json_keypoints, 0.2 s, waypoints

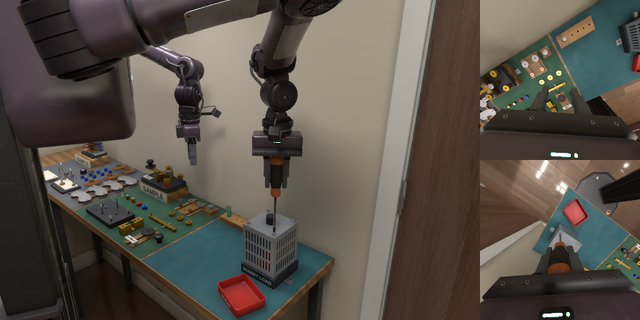R 439 -35 303, 0 0 -100, -92 40 0, 29. L 314 341 248, 0 0 -100, -9 -100 0, 44. Base. Camera 116 -721 647, 30 88 -36, 94 -33 -1
{"right": {"points": [439.6, -34.9, 423.0, 461.6, -44.8, 303.0, 416.9, -25.1, 303.1]}, "left": {"points": [314.1, 340.7, 368.3, 311.1, 308.5, 248.3, 316.8, 372.6, 248.2]}, "base": [0.0, 0.0, 0.000]}

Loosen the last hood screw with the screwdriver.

{"right": {"points": [439.3, -34.1, 423.2, 448.2, -38.4, 303.2, 429.6, -30.3, 303.3]}, "left": {"points": [313.9, 341.2, 368.1, 310.8, 308.9, 248.2, 316.6, 373.0, 248.0]}}
